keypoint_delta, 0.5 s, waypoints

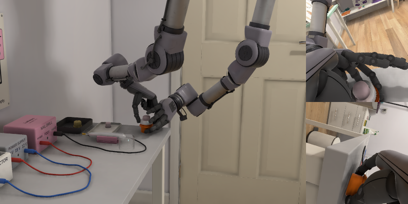R -26 438 1466, -90 41 -14, 14 -4 -99, 68, tips 20 36 125, 24 86 126, 5 153 102, -20 145 97, -43 116 92. L -22 410 1459, 3 98 -20, -99 1 -14, 24, tips 14 -19 124, 23 -72 125, 5 -45 63, -12 -43 55, -28 -40 51. Base. Camera 455, 0 23 97, 100 0 0

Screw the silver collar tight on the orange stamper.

R500500501502501484498501513t503519494i498481498m500499501r500500500l500501499 L498501500500499496507499505t500502500i500498500m500500500r500501501l500500500 B500500500
